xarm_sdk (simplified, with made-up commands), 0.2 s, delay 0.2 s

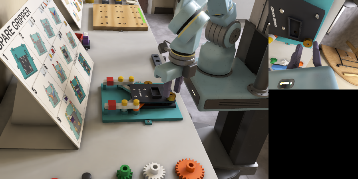R 358 399 914, 1 -1 -100, -85 -53 0, 31. Camera 583 1030 1337, -14 -82 -55, -99 12 7
arm.set_servo_cartesian([357.8, 399.2, 913.6, -179.8, -0.5, -57.9])
arm.set_gripper_position(364)

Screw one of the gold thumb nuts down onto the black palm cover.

arm.set_servo_cartesian([368.3, 391.8, 912.9, -180.1, -0.4, -10.0])
arm.set_gripper_position(357)
